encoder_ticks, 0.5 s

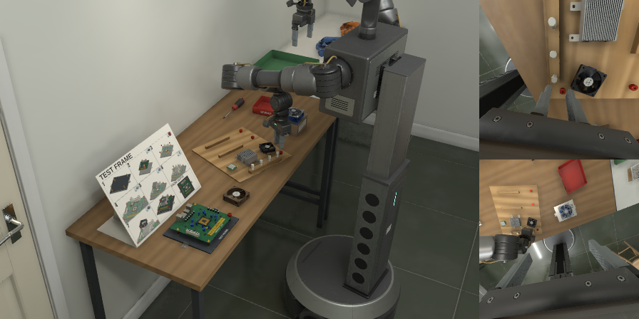R joints 154 11 -121 121 -42 45 -158, 376 -91 489, 0 0 -100, 0 -100 0, 110. L joints 80 11 -117 121 -70 -22 83, 340 111 78, 0 1 -100, 90 -43 -1, 28. Torso joints 856. Base. Camera -739 1876 1400, 49 -67 -56, -80 -59 1
3799,2177,666,3430,1574,2564,255,110,2961,2175,718,3425,1252,1793,2988,28,856,0,0,2048

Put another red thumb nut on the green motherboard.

3799,2179,665,3432,1574,2563,254,110,2923,2131,710,3342,1276,1781,2963,28,857,0,0,2048
